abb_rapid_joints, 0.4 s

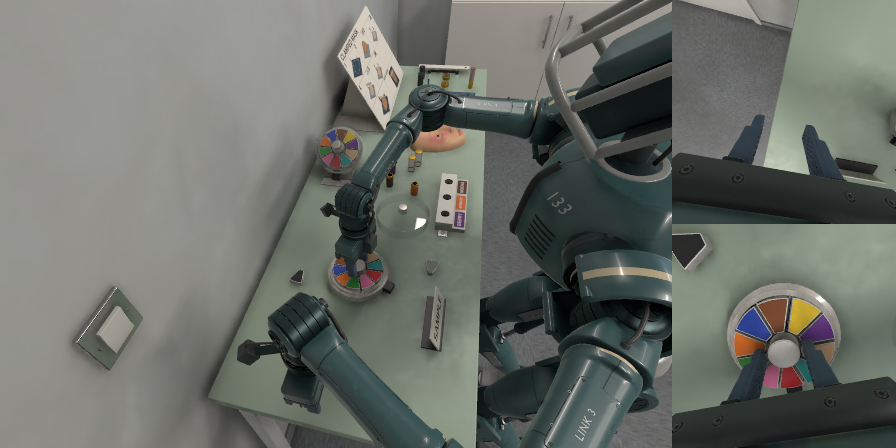R joints 92 8 -101 80 -86 79 -93, 471 25 849, 1 1 -100, -25 -97 -1, 45. L joints 100 67 -88 98 -85 100 -148, 450 368 970, 0 0 -100, 0 -100 0, 47. Torso joints 325. Base. Camera 305 584 1620, 24 -64 -73, -96 -26 -9
T_ROB_R: MoveAbsJ [92.4,7.6,-101.2,80.2,-85.9,79.3,-93.4], vmax, fine, tool0;
T_ROB_R: g_MoveTo 44.9;
T_ROB_L: MoveAbsJ [99.6,66.6,-88.2,97.7,-84.8,100.3,-148.3], vmax, fine, tool0;
T_ROB_L: g_MoveTo 47.5;
Set_torso [325.0];
Set_base [0.0,0.0,0.0];

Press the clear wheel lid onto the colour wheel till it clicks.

T_ROB_R: MoveAbsJ [93.3,7.8,-100.5,80.5,-85.2,80.2,-93.4], vmax, fine, tool0;
T_ROB_R: g_MoveTo 40.3;
T_ROB_L: MoveAbsJ [99.7,66.6,-88.2,97.8,-84.8,100.3,-148.3], vmax, fine, tool0;
